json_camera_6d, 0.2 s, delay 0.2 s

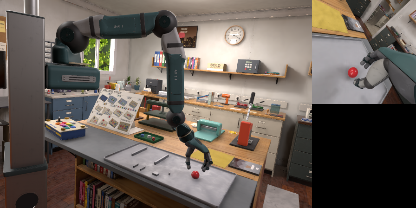R 171 266 869, -10 98 17, 100 10 1, 46, tips 15 16 124, 24 77 126, 6 77 125. Base. Camera 452, 9 -98 -16
{"arm": {"position": [0.171, 0.266, 0.869], "rotation": [0.004, -0.167, 0.986, 0.995, 0.097, 0.013], "gripper": 0.046, "thumb": [0.015, 0.016, 0.124], "index": [0.024, 0.077, 0.126], "middle": [0.006, 0.077, 0.125]}, "base": [0.000, 0.000, 0.000]}

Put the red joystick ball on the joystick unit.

{"arm": {"position": [0.174, 0.276, 0.881], "rotation": [-0.013, -0.169, 0.986, 0.995, 0.094, 0.030], "gripper": 0.046, "thumb": [0.015, 0.017, 0.124], "index": [0.024, 0.077, 0.126], "middle": [0.006, 0.076, 0.125]}, "base": [0.000, 0.000, 0.000]}
